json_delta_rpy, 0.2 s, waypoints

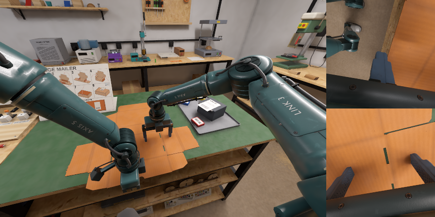R 517 -96 15, 1 0 -100, 0 -100 0, 110. L 328 28 13, -3 0 -100, 100 0 -3, 0. Base. Camera 112 -21 472, 79 -20 -57, -24 -97 0

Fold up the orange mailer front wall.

{"right": {"position": {"x": -1.0, "y": 0.1, "z": -13.9}, "rotation": {"roll": 0.0, "pitch": 0.4, "yaw": 0.0}}, "left": {"position": {"x": 8.5, "y": -0.1, "z": -0.2}, "rotation": {"roll": 0.0, "pitch": 0.1, "yaw": 0.0}}}
